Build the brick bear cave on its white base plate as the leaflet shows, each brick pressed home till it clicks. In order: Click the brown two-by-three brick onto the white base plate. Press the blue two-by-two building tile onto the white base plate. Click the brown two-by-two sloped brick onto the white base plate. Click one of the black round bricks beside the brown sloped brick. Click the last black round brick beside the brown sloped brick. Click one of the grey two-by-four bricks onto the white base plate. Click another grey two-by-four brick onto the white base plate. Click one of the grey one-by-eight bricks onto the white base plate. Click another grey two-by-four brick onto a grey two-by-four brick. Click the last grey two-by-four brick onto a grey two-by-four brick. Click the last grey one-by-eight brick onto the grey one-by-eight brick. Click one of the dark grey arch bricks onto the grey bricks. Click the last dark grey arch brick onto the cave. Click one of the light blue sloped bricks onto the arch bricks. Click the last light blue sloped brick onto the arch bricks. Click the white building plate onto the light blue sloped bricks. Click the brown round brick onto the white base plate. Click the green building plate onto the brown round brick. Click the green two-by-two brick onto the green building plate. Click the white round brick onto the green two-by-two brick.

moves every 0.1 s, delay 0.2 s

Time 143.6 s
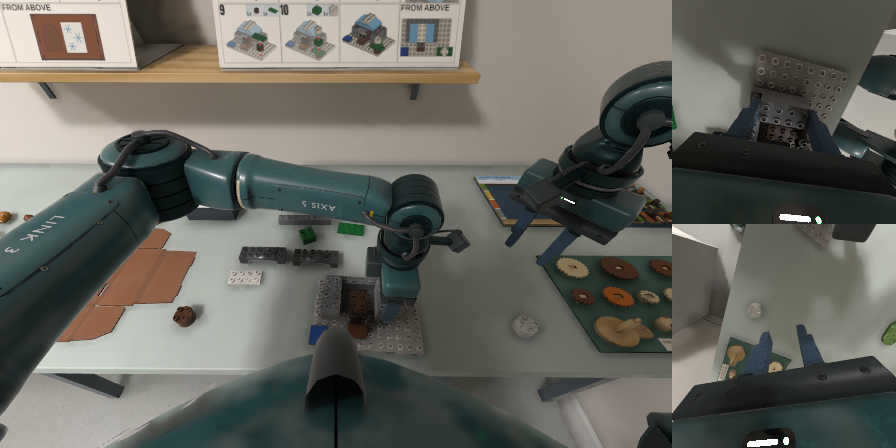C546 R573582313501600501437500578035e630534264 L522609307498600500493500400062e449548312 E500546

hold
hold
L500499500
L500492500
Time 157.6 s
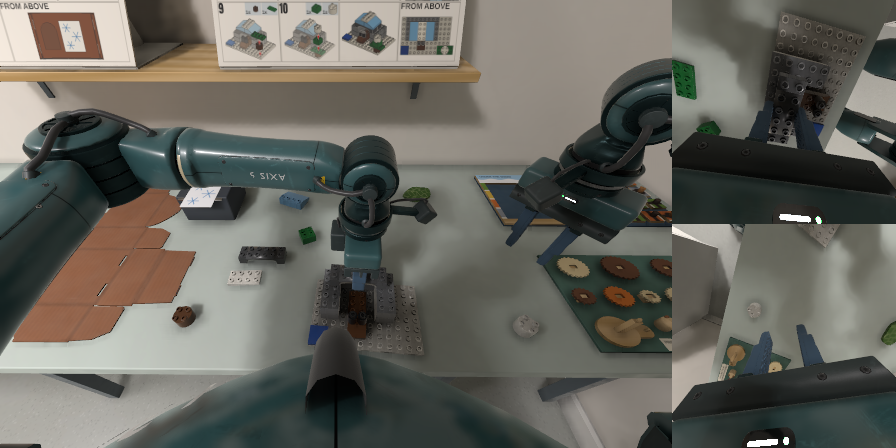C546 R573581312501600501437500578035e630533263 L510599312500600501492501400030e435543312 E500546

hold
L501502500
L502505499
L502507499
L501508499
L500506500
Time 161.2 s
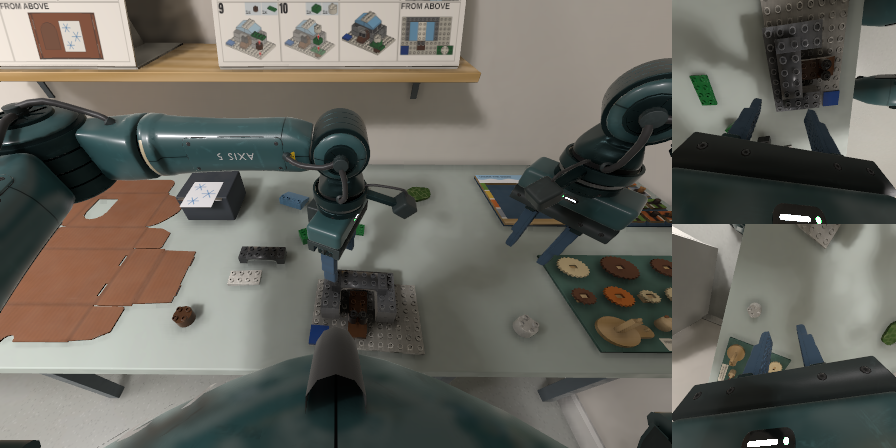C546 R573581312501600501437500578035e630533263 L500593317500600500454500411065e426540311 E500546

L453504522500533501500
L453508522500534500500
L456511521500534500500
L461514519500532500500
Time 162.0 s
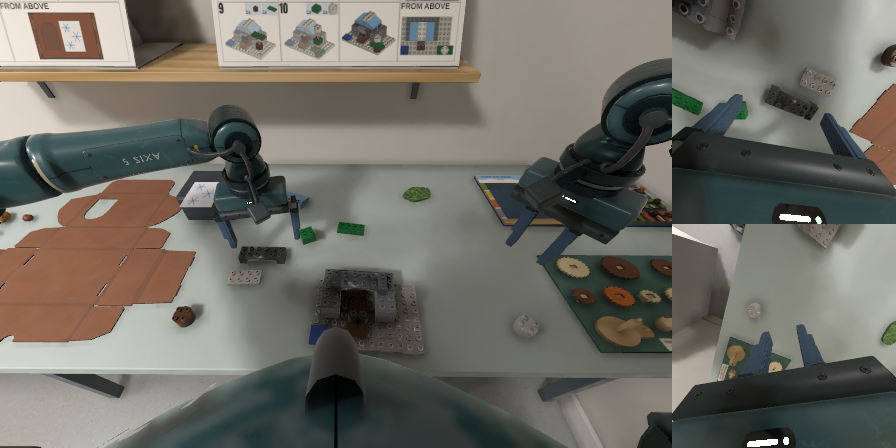C546 R573581312501600501437500578035e630534263 L465600334500600499401500486110e399544299 E500546

L495513502500505500500
L499507500
hold
hold
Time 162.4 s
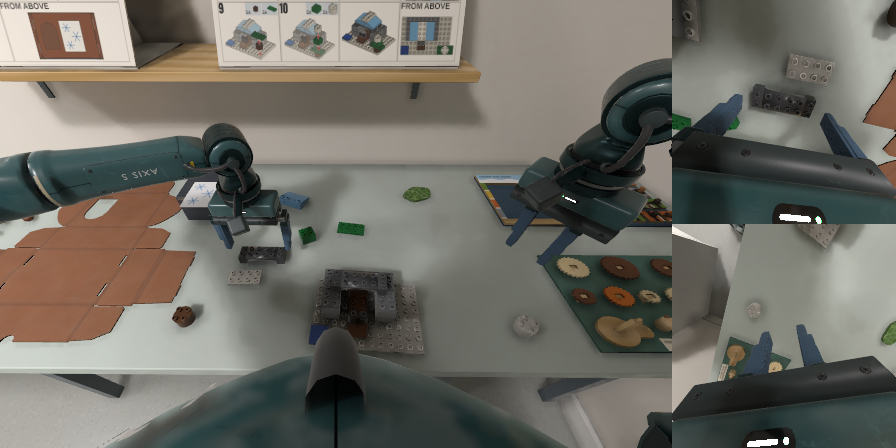C546 R573581312501600501437500578035e630533263 L461606336500600500400500502110e396547297 E500546

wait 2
L501505500
L501510500
L501515500
L500516500
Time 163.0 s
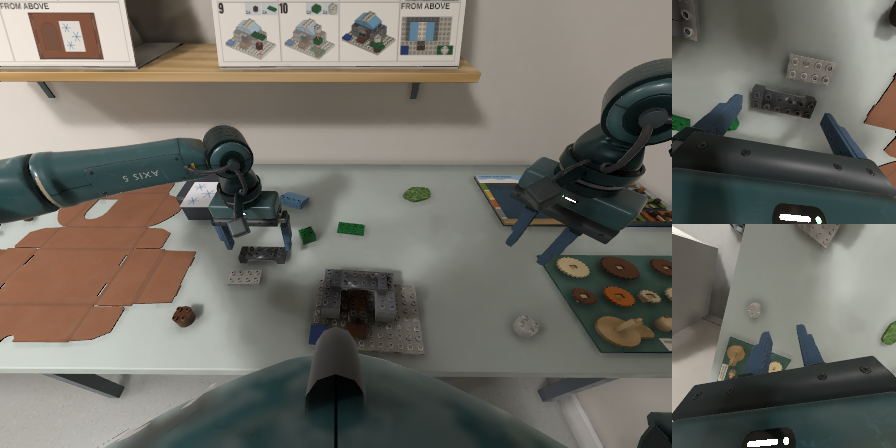C546 R573581313501600501437500578035e630534263 L461607336500600500400500502110e397548297 E500546

L500513500
L500508500
hold
L500501500
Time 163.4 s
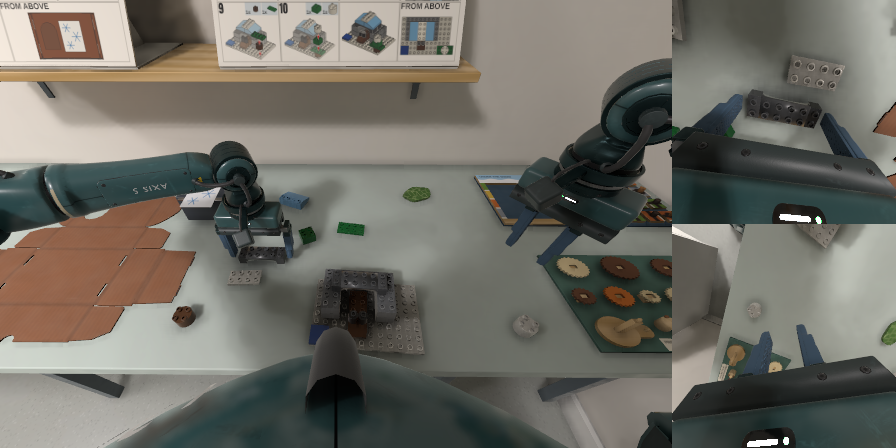C546 R573581312501600501437500578035e630533263 L461614336500600500400500502110e397550297 E500546

hold
hold
L500500500500500501460
L500500500500500501460
L500500500500500500460
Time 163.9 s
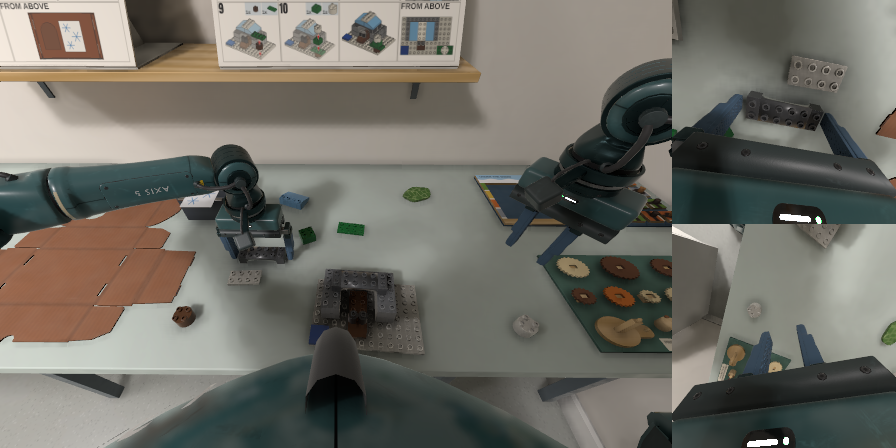C546 R573581312501600501437500578035e630533263 L461614336500600500400500502110e397551297 E500546

L500500500500500500460
L500500500500500500490
L500500500500500500490
L500500500500500500490
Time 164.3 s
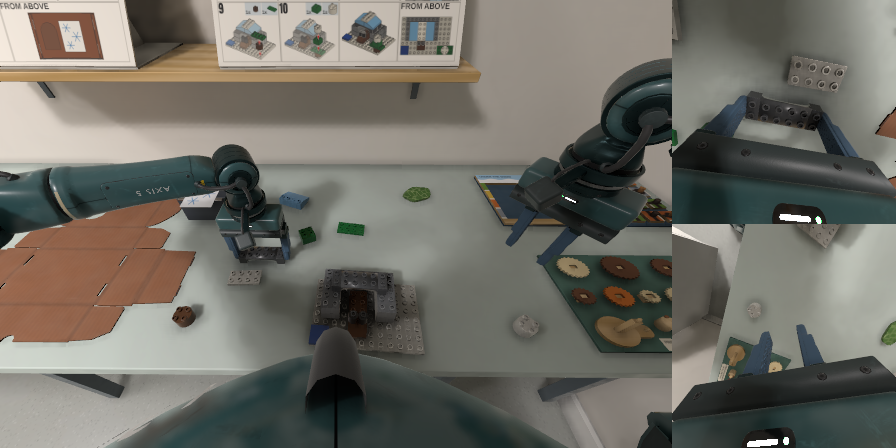C546 R573581312501600501437500578035e630533263 L461614336500600500400500502094e397551297 E500546

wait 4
L500493500
L501484500
L504470498
L510461494500501500500e502481503
L523460486e509479508
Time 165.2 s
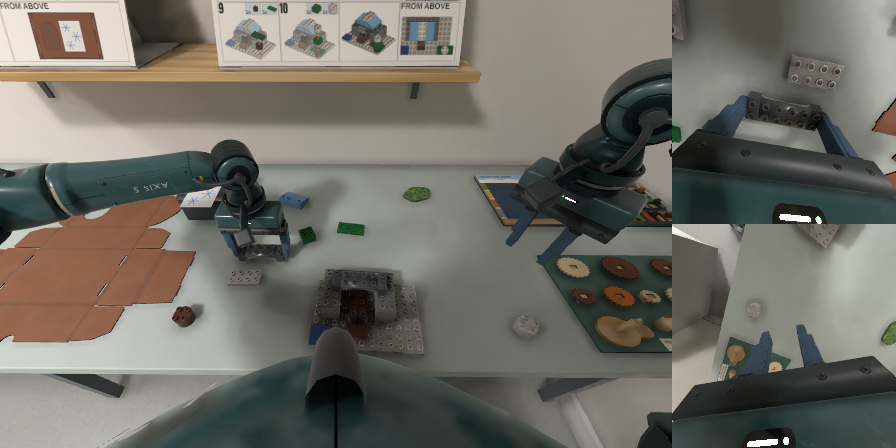C546 R573581312501600501437500578035e630533263 L461611336500600500400500502094e397549297 E500546

L536467478500501500500
L544475472499502500500
L547482470
L548489469500501499500
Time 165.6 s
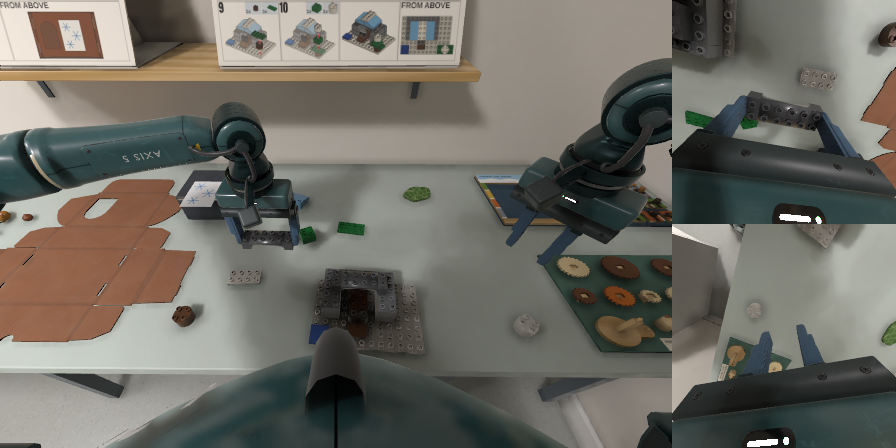C546 R573581312501600501437500578035e630533263 L470595330499600500400499503094e401541300 E500546

L549493469500501499500
L548498469500502499500
L546502470
L539506474500501499500
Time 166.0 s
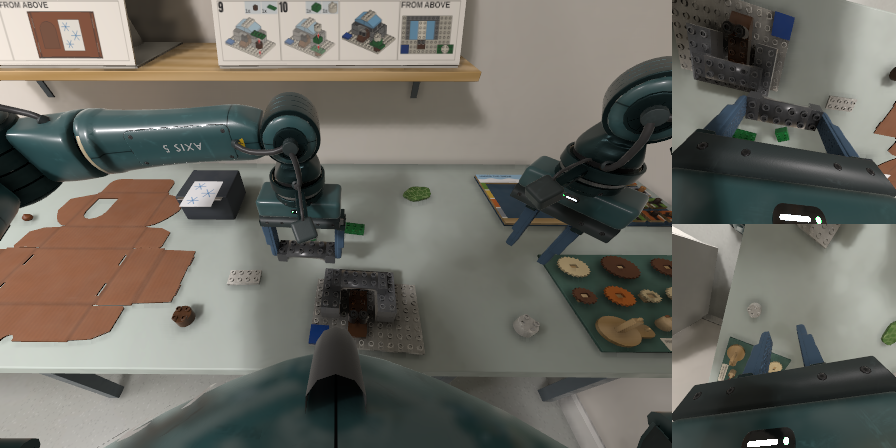C546 R573581313501600501437500578035e630533263 L491590317500600500400500505094e416539308 E500546

L531508480500501499500
L519509488
L509509494499501500500
L503505498
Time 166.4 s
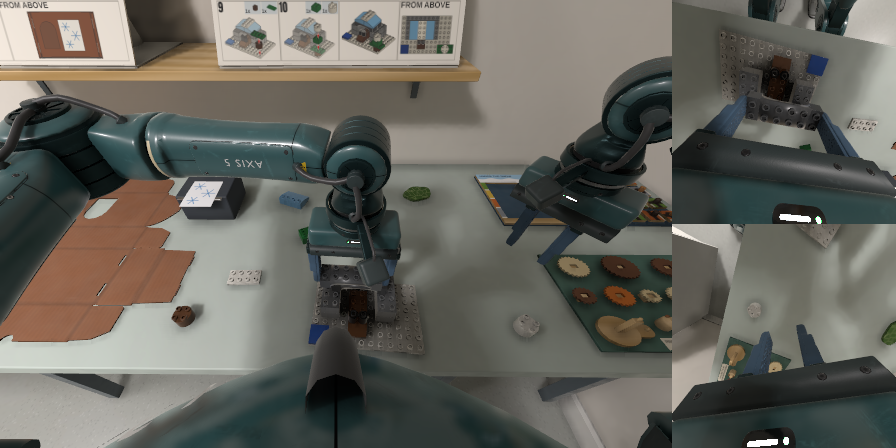C546 R573581312501600501437500578035e629533263 L507592306500600501400500507094e432539312 E500546

hold
L500500500
hold
hold
L500502500
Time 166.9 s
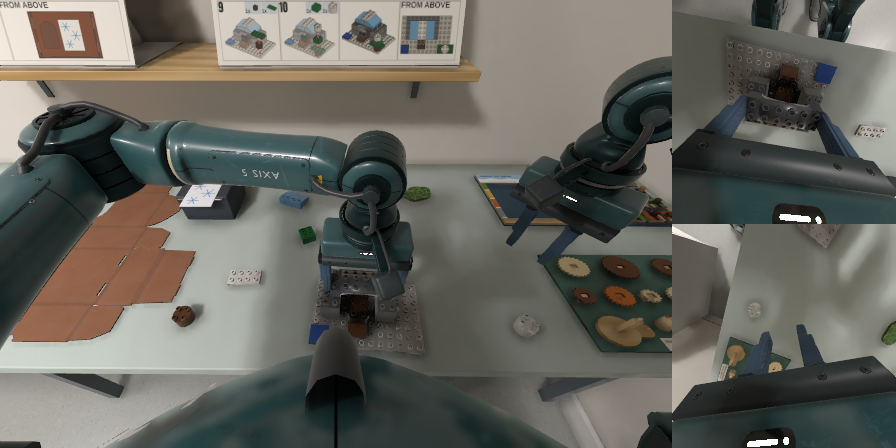C546 R573581312501600501437500578035e630533263 L510594304500600500400500508094e435541312 E500546

L500505499
L500509498
L500511498
L500511499
L500511500
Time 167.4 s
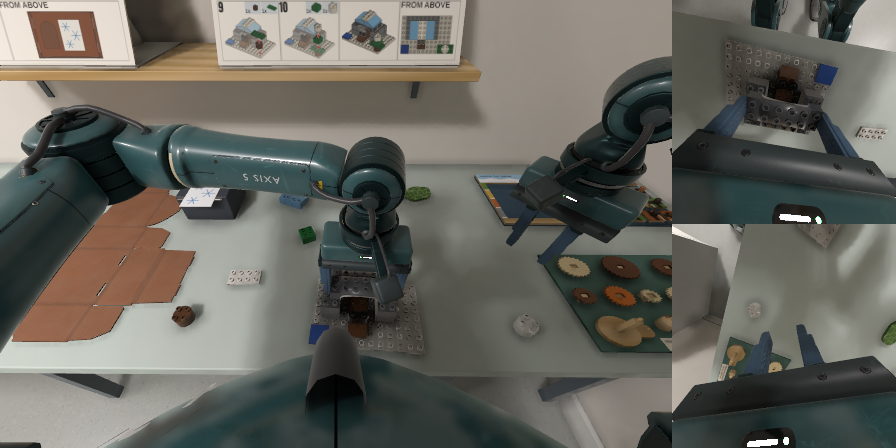C546 R573581312501600501437500578035e629533263 L510596304500600500400500508094e435542312 E500546

L500510501
L500508501
L500505501
L500503500
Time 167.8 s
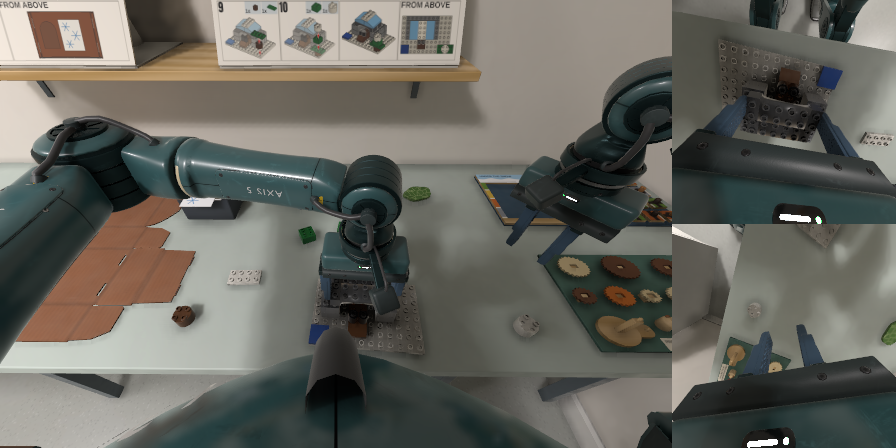C546 R573581312501600501437500578035e630533263 L510601304500600500400500508094e435544312 E500546

L500502500
hold
hold
hold
